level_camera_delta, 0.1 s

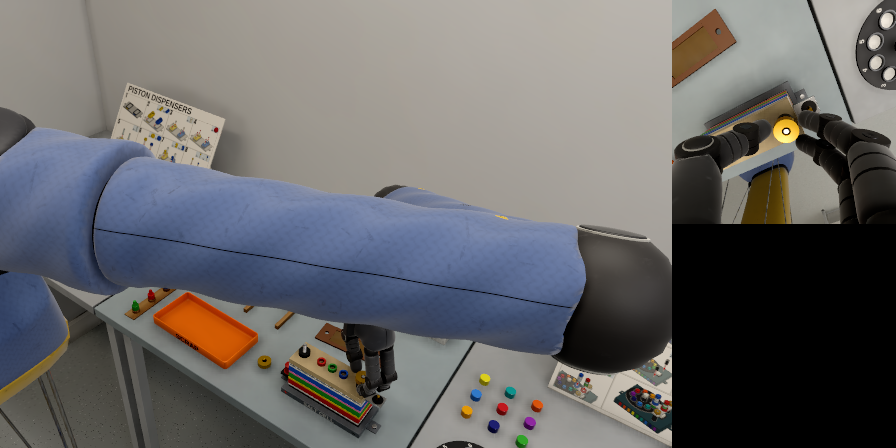R 110 818 707, 1 100 -1, 45 -1 -89, 28, tips 0 -26 176, 15 25 178, -15 25 178. Base. Camera 948, 4 56 83, 100 -7 0

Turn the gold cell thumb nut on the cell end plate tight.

R500501499500452500499t500500500i500500500m500499500 B500500500
